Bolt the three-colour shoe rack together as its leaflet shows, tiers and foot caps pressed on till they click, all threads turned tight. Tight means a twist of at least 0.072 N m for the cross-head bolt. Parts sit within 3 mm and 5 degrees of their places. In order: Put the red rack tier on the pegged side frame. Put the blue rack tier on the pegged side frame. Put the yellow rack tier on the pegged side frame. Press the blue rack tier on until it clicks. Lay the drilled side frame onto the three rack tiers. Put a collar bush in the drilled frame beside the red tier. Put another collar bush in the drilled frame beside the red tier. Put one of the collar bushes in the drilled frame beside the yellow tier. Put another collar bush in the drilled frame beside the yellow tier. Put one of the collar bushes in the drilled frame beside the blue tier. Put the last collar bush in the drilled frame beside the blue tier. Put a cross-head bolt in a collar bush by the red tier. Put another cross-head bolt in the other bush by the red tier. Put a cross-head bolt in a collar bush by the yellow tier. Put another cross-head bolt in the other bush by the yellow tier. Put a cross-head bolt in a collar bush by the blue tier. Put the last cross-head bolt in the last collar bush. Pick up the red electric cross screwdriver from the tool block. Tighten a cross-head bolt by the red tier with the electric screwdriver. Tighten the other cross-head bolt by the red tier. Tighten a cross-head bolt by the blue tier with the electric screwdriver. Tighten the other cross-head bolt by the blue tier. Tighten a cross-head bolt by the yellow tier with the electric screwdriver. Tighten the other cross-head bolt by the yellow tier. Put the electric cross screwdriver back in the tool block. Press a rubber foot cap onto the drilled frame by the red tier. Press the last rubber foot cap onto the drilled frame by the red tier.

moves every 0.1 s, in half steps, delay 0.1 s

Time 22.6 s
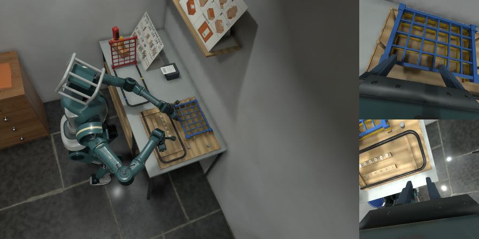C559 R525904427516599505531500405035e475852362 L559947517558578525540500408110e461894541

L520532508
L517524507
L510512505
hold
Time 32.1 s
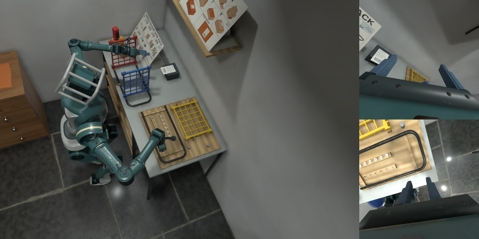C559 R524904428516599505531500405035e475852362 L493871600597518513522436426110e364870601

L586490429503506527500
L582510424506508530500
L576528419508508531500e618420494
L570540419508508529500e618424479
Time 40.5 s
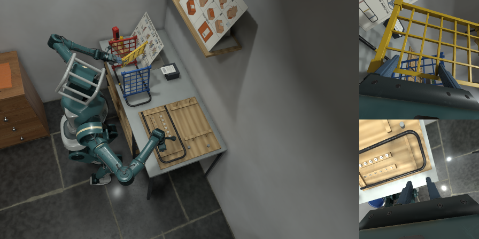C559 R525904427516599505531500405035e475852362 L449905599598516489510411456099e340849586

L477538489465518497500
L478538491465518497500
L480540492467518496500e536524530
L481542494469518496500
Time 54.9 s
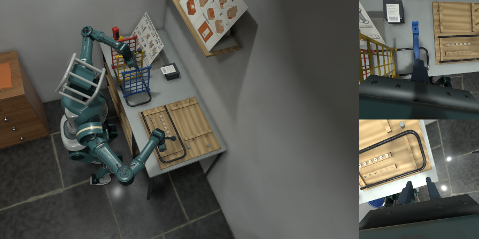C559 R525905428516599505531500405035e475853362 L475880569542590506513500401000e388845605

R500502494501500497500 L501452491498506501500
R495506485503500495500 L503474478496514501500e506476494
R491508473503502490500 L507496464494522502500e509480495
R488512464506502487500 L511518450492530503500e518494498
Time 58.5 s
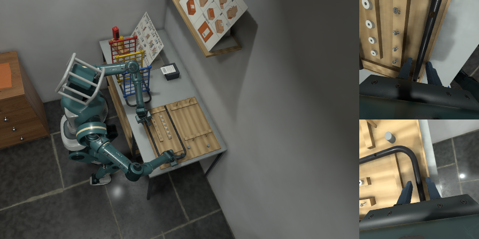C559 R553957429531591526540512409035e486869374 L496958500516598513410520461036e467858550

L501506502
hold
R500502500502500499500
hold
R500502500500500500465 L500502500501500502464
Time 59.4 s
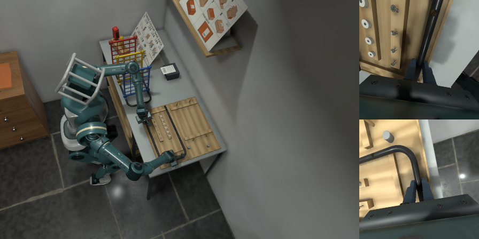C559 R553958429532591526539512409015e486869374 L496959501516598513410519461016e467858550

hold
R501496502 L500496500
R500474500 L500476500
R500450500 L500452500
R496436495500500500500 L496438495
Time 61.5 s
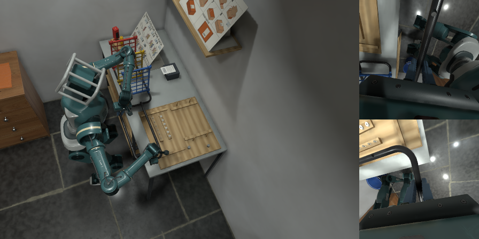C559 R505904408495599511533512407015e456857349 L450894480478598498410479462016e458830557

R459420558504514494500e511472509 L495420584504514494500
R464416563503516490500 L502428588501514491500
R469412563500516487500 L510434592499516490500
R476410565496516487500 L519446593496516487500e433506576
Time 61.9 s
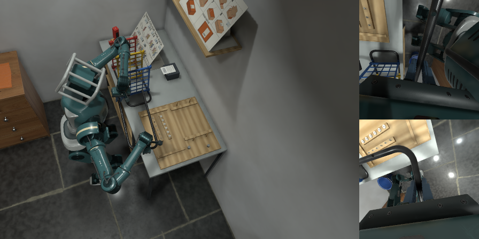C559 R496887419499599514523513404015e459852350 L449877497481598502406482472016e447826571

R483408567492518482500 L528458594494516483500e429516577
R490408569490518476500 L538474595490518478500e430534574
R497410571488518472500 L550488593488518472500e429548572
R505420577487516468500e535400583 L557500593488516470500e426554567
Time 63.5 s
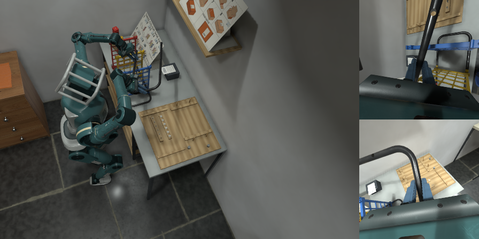C559 R493844499581558504508495400015e468798429 L470870585569572497428568487016e361862600

R482508616509476484500 L434498592508478487500
R488524614508474497500 L426504586508478497500e435520457
R491538611508474510500 L419510578506476511500e452516465
R493550597504478524500 L420512563501480523500e477502481
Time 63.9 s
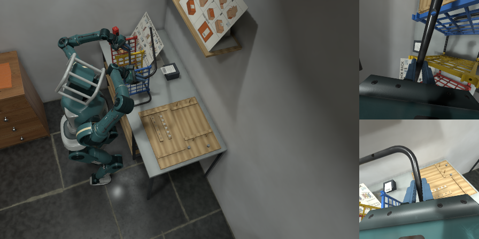C559 R490846523583551521524499403015e468802444 L455870606573567513435574480016e345866591

R494556582500480532500 L426512548498482532500e494490496
R493556566498484537500 L435510533496486537500e507488508
R490554552496486537500 L442506522494488538500
R486550539494490538500 L447504512491490537500
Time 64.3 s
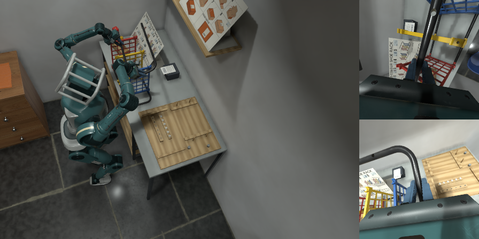C559 R489858539566569529536505407015e474813452 L439873616553582520423557471016e345864591

R482550529492492539500 L451502506489492537500
R480550522492492539500 L456502500489492537500
R480550515491494537500 L461504496489494535500
R484546510493496530500 L473510494491496529500e518480511
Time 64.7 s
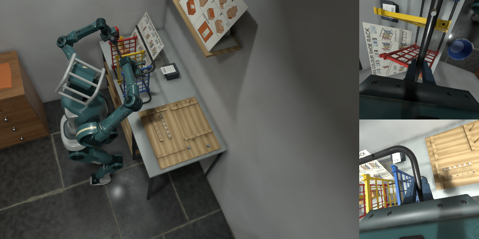C559 R485869545543586528540510409015e478822457 L428874618528595516413532463016e350860594

R489540506496498520500 L484514495494496519500e510480505
R494524502499498511500 L494510494497498510500
R496510501
R498500501501500502500 L503500495498500501500
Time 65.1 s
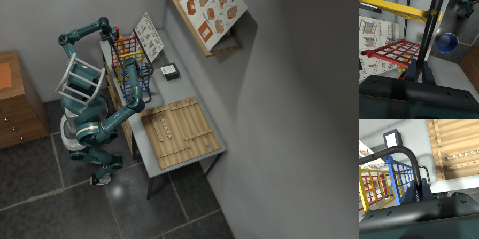C559 R484876546532591526541512409015e480826458 L424876617516598514411520460016e350858594

hold
L505500496
R499500498
R501510496502502499500 L505510496501502497500
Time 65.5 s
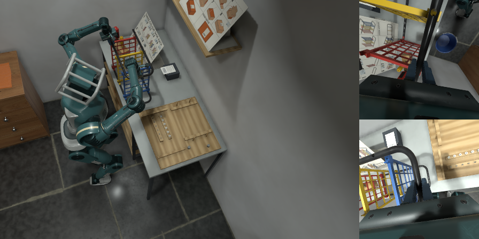C559 R484876546531591526541512409015e480826458 L424876618515598513411519460016e351858595

R503520495503500497500 L507520496
R503524495 L505524496501500497500
R501522497 L501522497
R500520500 L499520498
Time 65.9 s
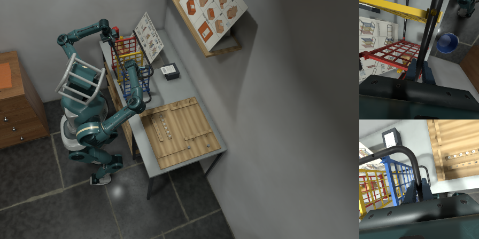C559 R484880545532591527540512409015e482827458 L425880617516598514411521460016e348858593

R500518500 L502518499
L502510499
hold
R498500501
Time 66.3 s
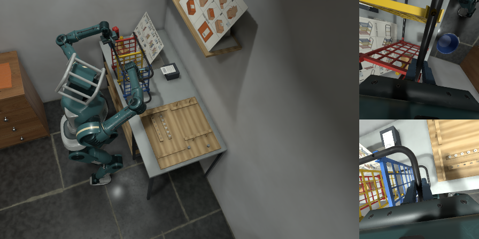C559 R484883545532591527540512409015e482828458 L425883617516598515411521460016e347858592

hold
R500500500500500500521 L500500500500500500520
hold
L499500498
hold
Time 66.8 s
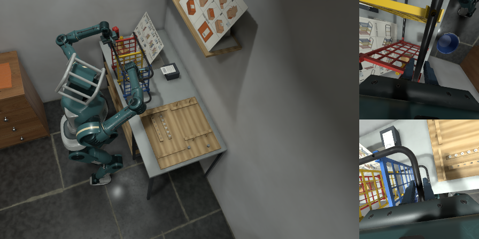C559 R484883545532591527540512409029e482828458 L425883617516598515411521460034e347858592

hold
hold
R497496499 L500496500
R492480494 L495476497
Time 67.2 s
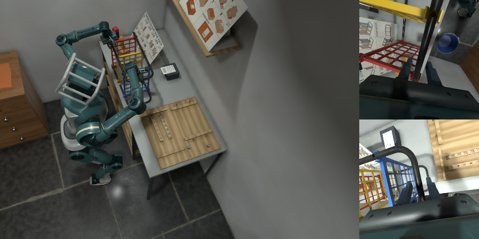C559 R484883545532591527541512409036e482828458 L425883617516598515411521460036e347858592

R485460488 L492458494
R485454482 L494456494501500497500e503492501
R489460479 L498466494503500495500e499488498
R499474466498500501500 L506482500504498486500
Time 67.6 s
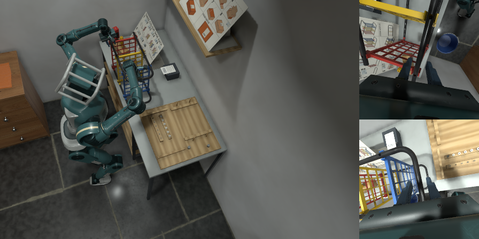C559 R481876543532591527540512409036e482825456 L424876616518597515411522460036e348857593

R507486453497502503500 L514492504504496475500
R516498440496502506500 L516496505506496468500
R522508433496502506500 L520496504507496464500
R525520424494504506500 L524496502506496462500
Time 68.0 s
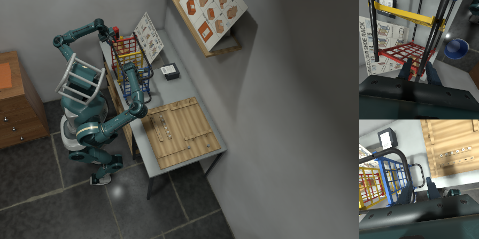C559 R483873532530592525539512409036e485823448 L427874617534592519418539459036e343858589

R524528416492506507500e525504430 L523494501504494463500
R526532407490506508500 L521490499502494468500
R525534399487508506500 L518490496496494476500
R527536392483510506500 L515494495489492493500
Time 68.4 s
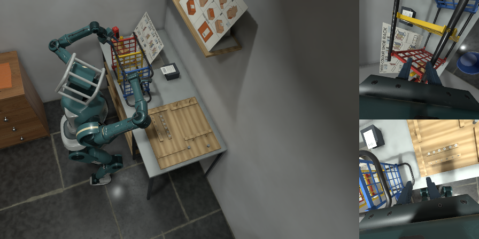C559 R488879514527595518535508407036e490824433 L431872617555580523432559457036e337862584

R529536391480510505500 L509498495484490510500
R530534390479510505500 L506500492482490517500
R531532392480510505500e503510427 L506502492481490513500
R529532391483510506500e498510425 L508502491484490503500
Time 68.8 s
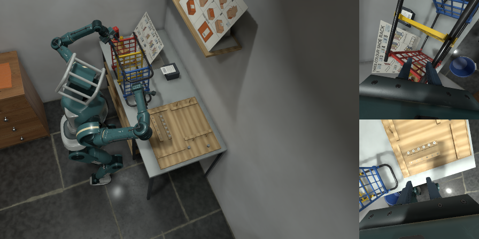C559 R495887488523597502528495404036e493828413 L433872615548586516432549445036e342860588

R527534392485510505500e495516422 L509500495485490494500
R522536391487510504500e491522418 L511500494488490489500
R518536392487510506500e487524418 L509498497489490487500
R516534391487508506500 L508498497488492489500
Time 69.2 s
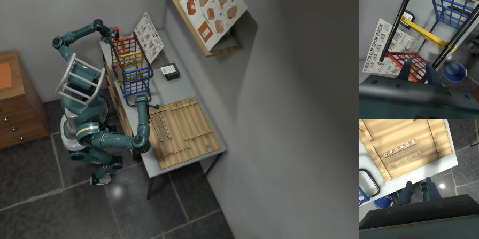C559 R499894468520598493522488403036e492830400 L435872614551585513439547436036e342860588

R515534389487508504500 L507498496487492492500
R518534391489510504500 L509498495486492496500
R520532392489510504500 L509498495484492497500
R522532391491508503500e459530423 L509500495482490498500
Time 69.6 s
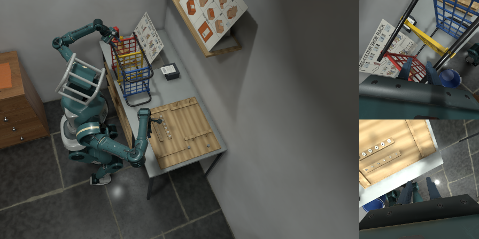C559 R503901445515597484516481403036e488837382 L437871613555583508445543428036e342860588

R522532391491506505500e453530425 L510500492482488496500
R518532392493506504500e448534429 L512498492483488493500
R514532398493506504500 L512498492485488492500
R508526417494504502500 L511498494487490494500
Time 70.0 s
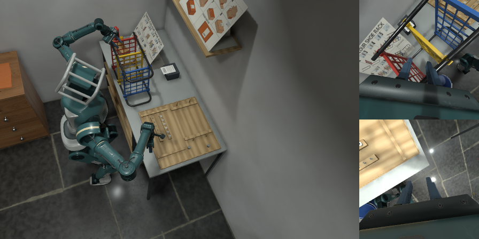C559 R507909420511597477512476404036e475846363 L439871611558581501454534418036e343860589

R505520439496504501500 L509498495490492495500
R502510468
R501504489498500501500
hold
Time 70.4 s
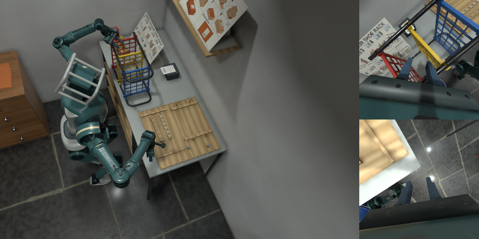C559 R507912411510597476511475404036e470850358 L440871611560580500458531415036e343860589

hold
R501498502
R501492502e500488500 L500494500
R500480500e500478500 L500482500e503488501
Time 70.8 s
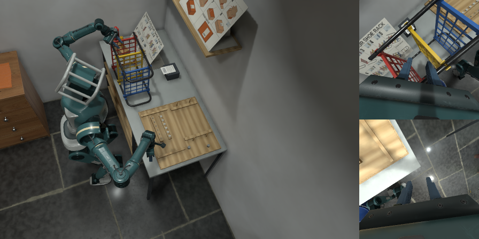C559 R507911412509596475511474404036e470849358 L440871611560580500458531415036e343860589

R500468500e500466500 L500468500e503472501
R500458500e500458500 L500456500e501458502
R500448500e500454500 L498448501e503454503
R500442500e498452501 L500444500e504452505
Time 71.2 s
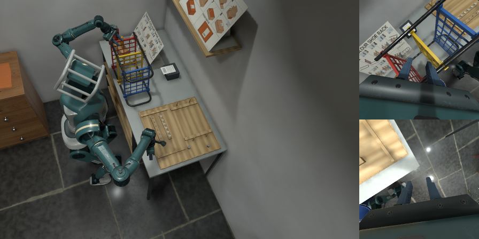C559 R507904412509596475511474404036e470843358 L440863611560580500458531415036e343855589

R500456500e500460500 L500456500e503460501
R500460500e500460500 L500460500e500460500
R500462500e500460500 L502460499e500460500
R500462500e500462500 L500462500e500462500
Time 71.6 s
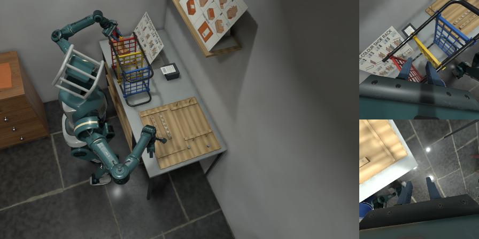C559 R507894412510596475511474404036e470834358 L440853611560580500458531415036e344846590

R500462500e500464500 L500462500e500464500
R500466500e500464500 L500466500e499464498
R500466500e500464500 L500466500e500464500
R500466500e500466500 L500468500e500466500
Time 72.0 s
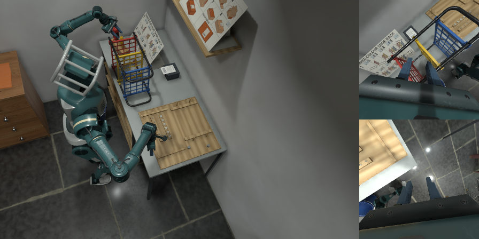C559 R507885412509596475511474404036e470824358 L440845611560580500458531415036e344836590

R500466500e500466500 L500466500e500468500
R500466500e500466500 L500466500e500466500
R500466500e500466500 L500466500e500464500
R500468500e500468500 L500468500e500466500
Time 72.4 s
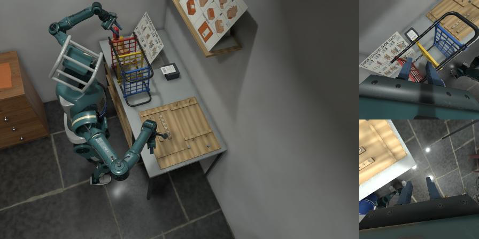C559 R507879412510596475511474404036e470819358 L441838611560580500458531415036e344831590

R500474500e500468500 L500472500e497468499
R500484500e502472499 L500484500e494472496
hold
hold
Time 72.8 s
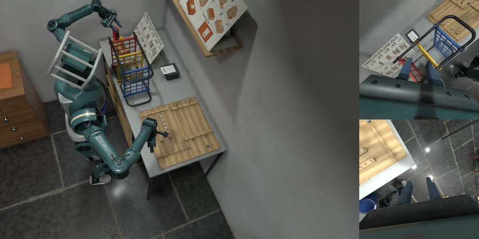C559 R507874412510596475511474404036e470811358 L441834611560580500458531415036e343823589

hold
hold
L500498500
B498498496
B495491483
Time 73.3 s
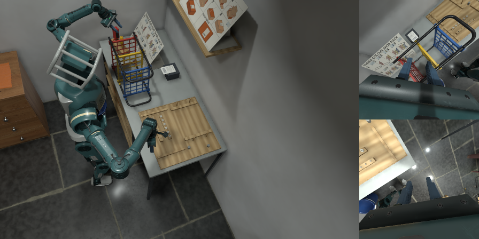C559 R507874412509596475511474404036e470812358 L441834611560580500458531415036e343824589

B490483465
B485476451
B483474446
B485475450
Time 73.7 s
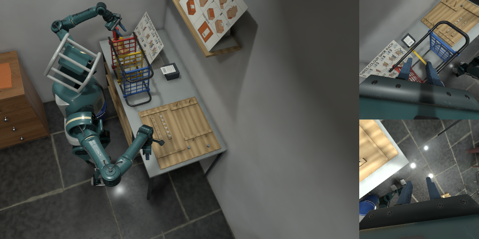C559 R500874396507596474503474403036e458812345 L451834600560580494450531419036e351824586

B489482462
B494490480
B497495488
B498491480
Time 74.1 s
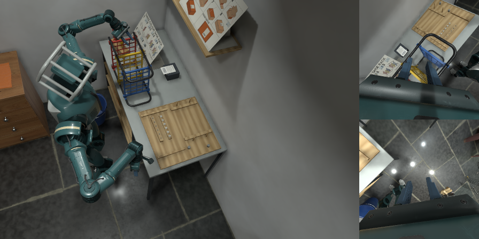C559 R488875374504597474492475404036e441812330 L462834583559580488442532425036e362824582

B496482463
B493475450
B492472446
B493475451
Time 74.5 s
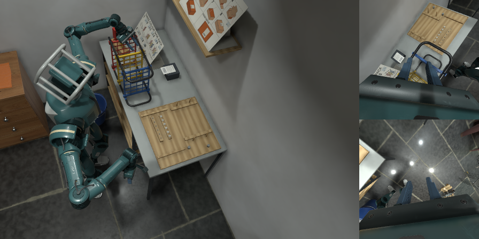C559 R479874360502596474483474405036e428812319 L473834570557580482435531431036e373824577

B495482465
B498492483
hold
hold
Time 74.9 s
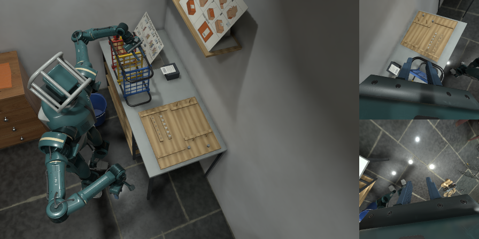C559 R466875342499597474473475407036e411812308 L482834551555580477428532438036e384823570

hold
hold
hold
hold
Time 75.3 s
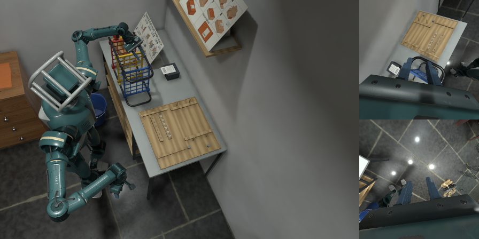C559 R467874343499596474473474407036e412812308 L482834553555580476428531438036e384824571

hold
L513522489494496502492
L528546476491492503500
L541568465485490507500
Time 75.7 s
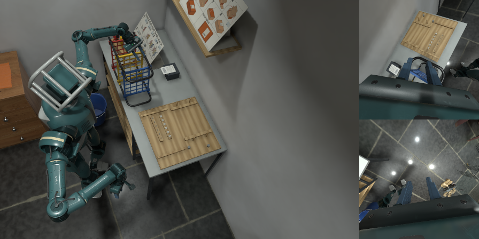C559 R466874343499596474473474407036e412812308 L484837551555580475429529436028e385823571

L547580457482488510500
L548586450480486511500
L548586448480486511500
L552584447483486512500
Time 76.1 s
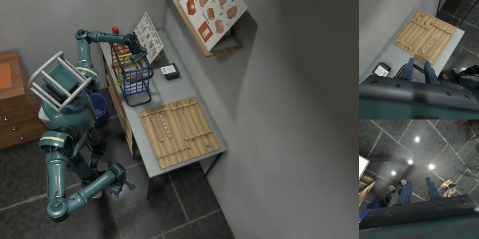C559 R467874343499596474473474407036e412812308 L493851543552580471433518428028e391822572

L556580447484488514500
L558578447484488516500
L560576446487488517500
L560576446491486516500
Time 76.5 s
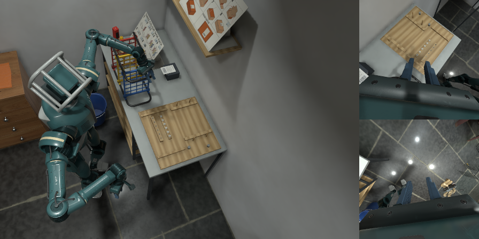C559 R467874343499596474473474407036e412812308 L505871530545582465440499420028e411822574

L559576444493484517500
L557576445493484517500
L555576443494482519500
L551578445498480518500e595526464
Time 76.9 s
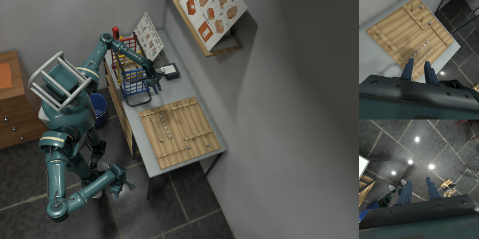C559 R467874343499596474473474407036e412812308 L518887519538586465450488414028e432827569

L550578443499480517500e595526455
L550578441501480516500e592528448
L549580439505480515500e588530441
L547578440509480514500e586532431
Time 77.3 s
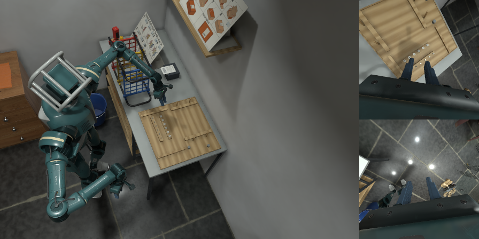C559 R467874343499596474473474407036e412812308 L528904506531590470465482408028e451833559

L545576438511480513500e583534421
L541578440513478513500e573534416
L538582438514474510500
L533584440516472505500
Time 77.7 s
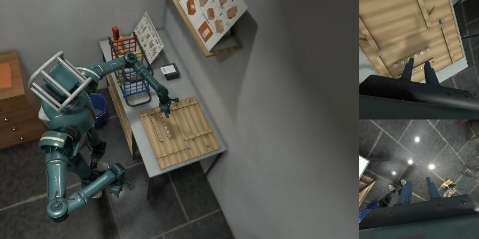C559 R467874343499596474473474407036e412812308 L536919495526594480478486403028e464838546

L526586440515470501500
L521588442514470497500
L516586448513474494500
L511574463509482495500
